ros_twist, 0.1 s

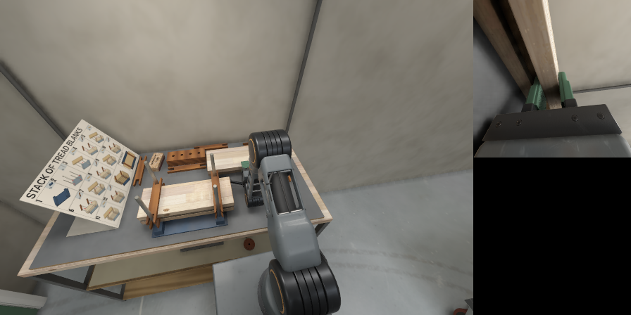R 581 -8 72, 100 -3 0, 0 0 100, 24. Base. Head -12 46. Camera 19 150 727, 68 -14 -72, -20 -98 0

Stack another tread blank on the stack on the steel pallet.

twist: {linear: {x: 0.000, y: 0.001, z: 0.032}, angular: {x: 0.00, y: 0.00, z: 0.00}}
gripper: {position: 0.000}
cmd_vel: {linear: {x: 0.000, y: 0.000}, angular: {z: 0.00}}
head: {pan: 0.00, tilt: 0.00}
